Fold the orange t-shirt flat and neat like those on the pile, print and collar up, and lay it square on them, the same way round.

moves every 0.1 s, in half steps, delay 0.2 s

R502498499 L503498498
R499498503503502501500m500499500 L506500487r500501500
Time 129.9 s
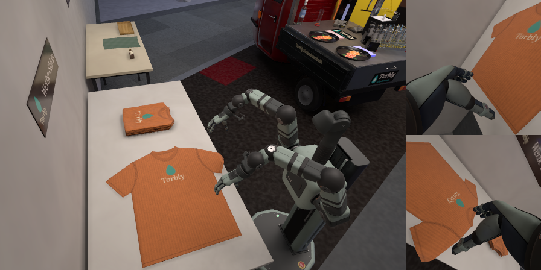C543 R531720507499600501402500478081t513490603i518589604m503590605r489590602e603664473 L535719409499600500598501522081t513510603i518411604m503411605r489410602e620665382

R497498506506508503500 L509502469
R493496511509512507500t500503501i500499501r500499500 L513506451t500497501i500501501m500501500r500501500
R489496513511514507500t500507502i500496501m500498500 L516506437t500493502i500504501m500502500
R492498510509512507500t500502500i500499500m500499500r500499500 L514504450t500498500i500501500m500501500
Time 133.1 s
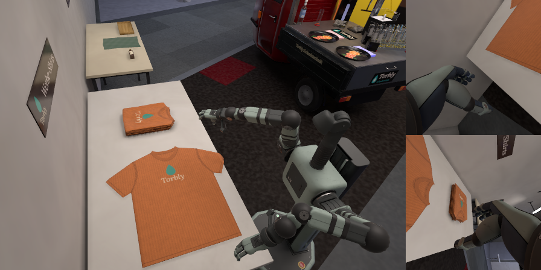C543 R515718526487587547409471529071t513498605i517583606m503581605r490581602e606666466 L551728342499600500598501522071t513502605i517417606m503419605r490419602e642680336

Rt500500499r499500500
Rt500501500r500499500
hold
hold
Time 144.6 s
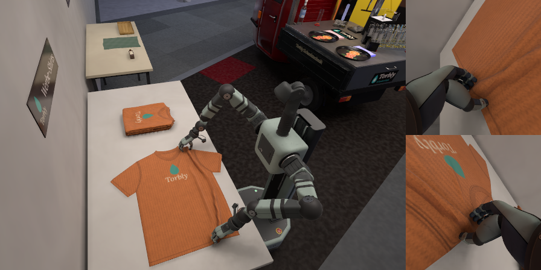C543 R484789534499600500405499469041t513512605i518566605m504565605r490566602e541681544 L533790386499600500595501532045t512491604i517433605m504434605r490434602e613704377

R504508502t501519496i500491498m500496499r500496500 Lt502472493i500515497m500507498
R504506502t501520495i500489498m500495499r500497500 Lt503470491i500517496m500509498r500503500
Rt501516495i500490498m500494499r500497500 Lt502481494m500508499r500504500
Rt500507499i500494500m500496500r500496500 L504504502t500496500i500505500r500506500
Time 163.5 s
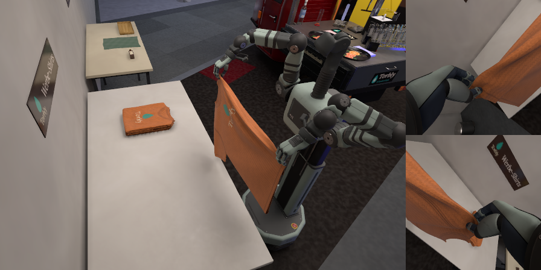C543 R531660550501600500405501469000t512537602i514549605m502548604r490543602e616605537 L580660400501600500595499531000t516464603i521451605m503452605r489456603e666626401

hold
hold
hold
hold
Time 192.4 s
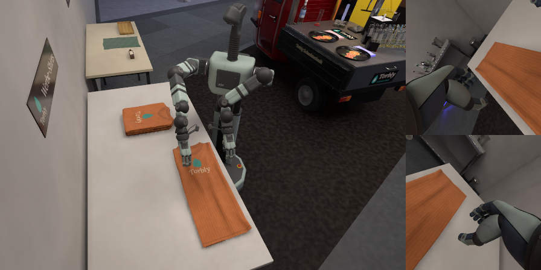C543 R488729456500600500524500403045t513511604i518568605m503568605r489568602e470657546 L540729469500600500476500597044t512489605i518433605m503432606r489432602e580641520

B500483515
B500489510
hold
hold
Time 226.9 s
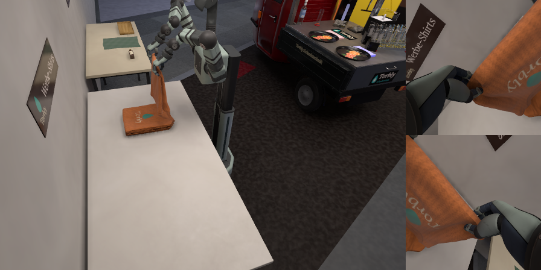C543 R424681638500600500405500470003t513532604i521548605m503548606r490544603e461613708 L439681590500600500595500531002t516466603i522450606m504451605r490453602e511613555

hold
hold
hold
hold
hold
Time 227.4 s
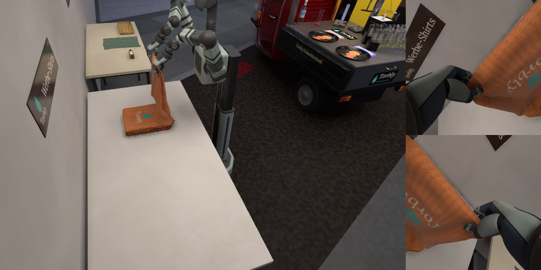C543 R424681638500600500405500470003t513532604i521548605m503548606r489543603e461613708 L439681590500600500595500531002t516466603i522450605m504451605r490453602e511613555

R505500504 L505498504499500498500
R509500507501500497500 L508500505501500497500
R514500508501500495500 L513500506500500496500
R518498508501500495500 L517498506501500495500
R524498509503500494500 L523498507502500492500
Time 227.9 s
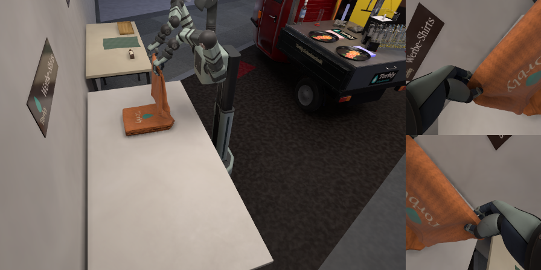C543 R425681639501600500405501470003t513532604i521548605m503548606r489543603e461613708 L440681591501600501595499531002t516466603i522450605m504451605r490453602e511613555

R528498509504500491500 L528498509504500491500
R531500509503500489500 L531500509505500488500e498506489
R534500510503500489500 L534500510505500488500e493512483
R535500512504500486500 L535500512504500486500e495508487
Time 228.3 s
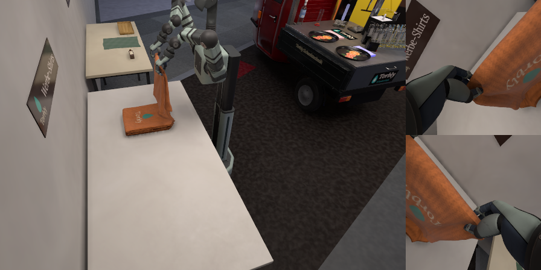C543 R430681641508600503405509470003t513532604i521548605m503548606r489543602e463613710 L446681592508600503595491530003t516466603i522451605m504451605r490453602e512613555

R537500511505500485500e492506507 L537500511504500486500
R539500512505500485500e485510506 L539500512505500485500
R540500513505500485500e490508506 L540500513505500485500
R540500513505500485500 L541500515505500485500
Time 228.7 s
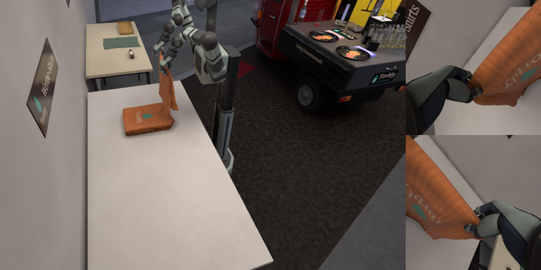C543 R437682642517598505406518470003t513532604i521548605m503548605r489543602e463613711 L452682594517598505594482530003t516466603i522451605m504451605r490453602e512614553

R540500513505500485500 L542500512505500485500
R540500513505500485500 L539500512505500485500
R539500512505500485500 L538500513505500485500
R537500511504500486500 L538500513504500486500
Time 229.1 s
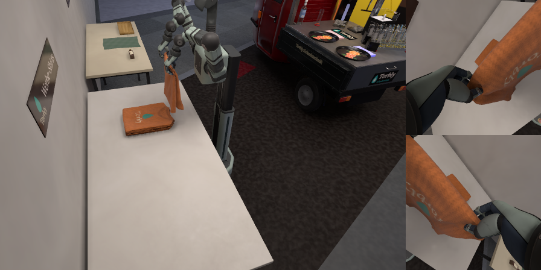C543 R445682645528596509409529471003t513532604i521547605m503548605r489543602e462614713 L461682597527596509591471529003t516466603i522451605m504451605r490453602e514614552

R533500513504500486500 L535500512504500486500
R530500512505500488500 L531500509505500488500
R528500509503500489500 L528500509503500489500
R525500506502500492500 L525500506502500492500
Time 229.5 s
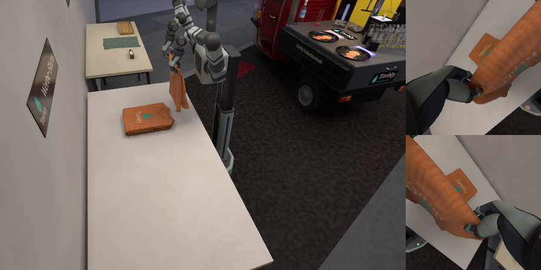C543 R454682648538592512412540472003t513532604i521547605m503547605r489543602e463614715 L469682600538592512587460528003t516466603i522451605m504451604r490453602e516614551

R520500507503500494500 L520500507503500494500
R515500505501500495500 L515498505501500495500
R511500503 L511498503
R506500503501500497500
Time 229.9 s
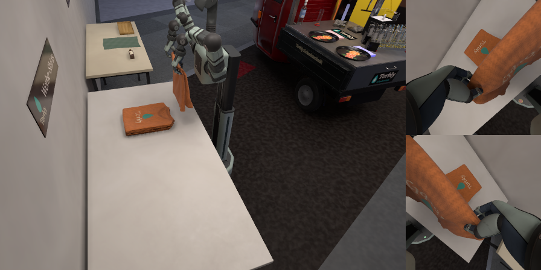C543 R457682649542590513415544473003t513532604i521547605m503547605r489543602e464615716 L473682601542590514585455527003t516466603i522451605m504451605r490453602e516614550

hold
hold
hold
hold
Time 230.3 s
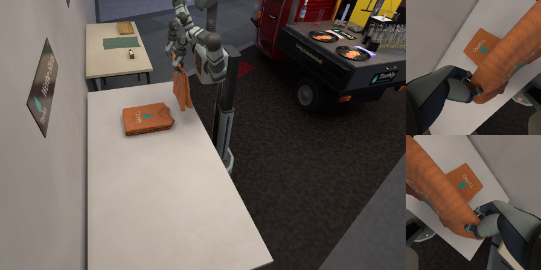C543 R458682650544589514415546473003t513532604i521547605m503547605r489543602e463615716 L474682601543589514585455528003t516466603i522451605m504451605r490453602e517614551

hold
L501500502
hold
hold
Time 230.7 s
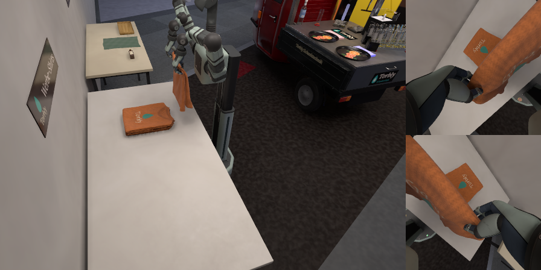C543 R458682649544589514415546473003t513532604i521547605m503547605r489543602e463615716 L474682601543589514585455528003t516466603i522451605m504451604r490453602e516614551

hold
hold
hold
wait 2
R503506501e495508496 L503506501e495510496
